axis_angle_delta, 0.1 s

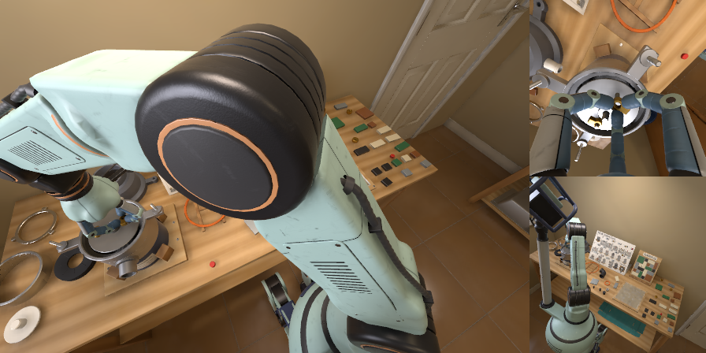R 349 408 178, 0 1 -100, -100 -5 0, 13, tips 0 -15 132, 13 7 133, -13 7 133. Base. Camera 42 180 637, 50 -23 -83, -42 -91 0

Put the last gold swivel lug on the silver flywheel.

position: 0.0 0.0 -0.4; rotation: 0.00 0.00 1.00 0.5; gripper: 0.0; thumb: 0.0 0.0 -0.1; index: -0.7 -0.1 -0.3; middle: 0.7 -0.1 -0.4
base: 0.0 0.0 0.0
